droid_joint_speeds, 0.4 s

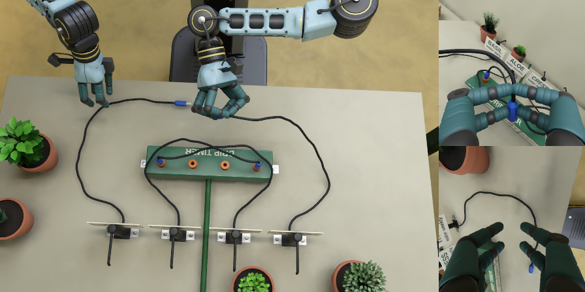R joints 44 67 -44 123 62 -87 -133, 470 -275 115, 34 0 -94, -94 0 -34, 26, tips 19 -21 131, 19 21 131, -19 21 131, -19 -21 131. L joints 84 17 -96 108 20 -103 -138, 551 37 189, 87 24 -43, 44 -78 44, 0, tips 19 6 107, 19 -6 106, -19 -11 106, -19 14 108. Torso joints 721. Camera 862 32 1058, -28 -1 -96, -4 100 0

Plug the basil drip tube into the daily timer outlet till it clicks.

[0.00, 0.00, 0.00, 0.00, 0.00, 0.00, 0.00, 0.77, 0.000, 0.000, 0.000, 0.000, 0.000, 0.000, 0.000, 0.000, 0.000, 0.000, 0.000, 0.000, 0.17, -0.15, -0.47, -0.28, -0.51, 0.51, -0.34, 1.00, 0.000, 0.000, 0.000, 0.000, 0.000, 0.000, 0.000, 0.000, 0.000, 0.000, 0.000, 0.000, 0.000]
